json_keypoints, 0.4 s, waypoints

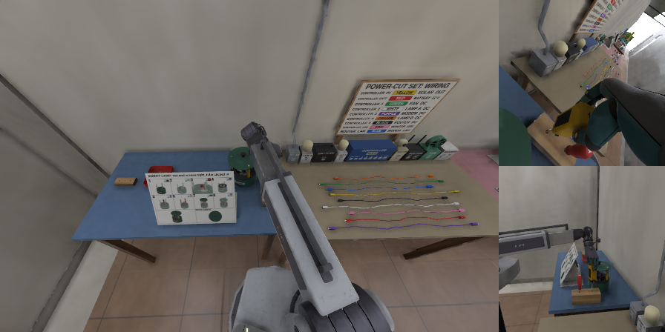R 618 240 251, -3 -1 -100, 46 -89 -1, 35, tips 7 18 121, 25 67 123, 8 70 123, -8 28 64, -17 31 56. Base. Camera 28 192 893, 62 17 -77, 27 -96 0
{"arm": {"points": [622.0, 240.8, 371.2, 605.3, 264.3, 251.6, 630.4, 215.5, 251.0], "thumb": [7.3, 18.4, 121.3], "index": [24.7, 66.6, 122.6], "middle": [7.5, 70.0, 123.4], "ring": [-7.8, 28.4, 64.2], "little": [-16.8, 30.9, 56.2]}, "base": [0.0, 0.0, 0.000]}

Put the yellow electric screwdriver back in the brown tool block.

{"arm": {"points": [621.2, 244.1, 329.3, 608.1, 260.0, 209.4, 626.5, 224.4, 209.4], "thumb": [16.5, 61.1, 103.6], "index": [21.4, 48.1, 117.5], "middle": [4.8, 46.5, 113.6], "ring": [-8.1, 28.5, 63.7], "little": [-16.1, 31.0, 56.7]}, "base": [0.0, -0.1, 0.000]}
